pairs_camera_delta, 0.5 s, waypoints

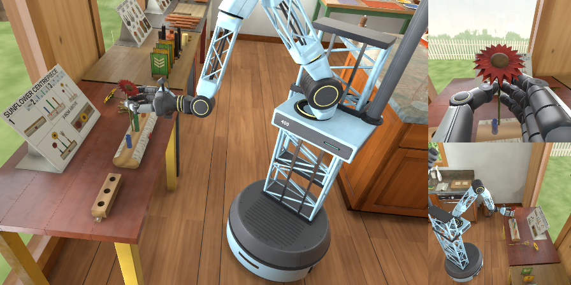R -312 -154 1102, -99 -5 16, 16 -60 79, 0, tips 0 -13 175, 30 8 178, 0 10 178, -30 10 178. Base. Camera 881, 7 -77 -63

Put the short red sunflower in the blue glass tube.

position x=-20 y=+20 z=+1 rotation rx=-0.6 ry=-0.6 rz=-0.7 thumb thumb_x=+0 thumb_y=+29 thumb_z=-16 index index_x=+0 index_y=-14 index_z=-6 middle middle_x=+0 middle_y=-19 middle_z=-9 ring ring_x=+0 ring_y=-16 ring_z=-7 | base forward=+0 left=+0 turn_left=+0.0
